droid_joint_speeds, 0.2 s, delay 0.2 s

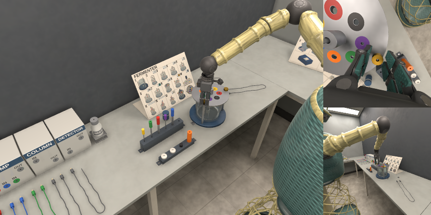R joints 112 26 58 109 -77 -64 37, 672 -14 201, 0 0 -100, -61 79 0, 36. Torso joints 724. Base. Camera -34 775 1112, 60 -42 -68, -59 -80 -3

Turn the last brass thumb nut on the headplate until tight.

[-0.09, 0.05, 0.12, 0.00, -0.08, -0.11, -1.96, 0.67, -0.002, 0.000, 0.000, 0.00]
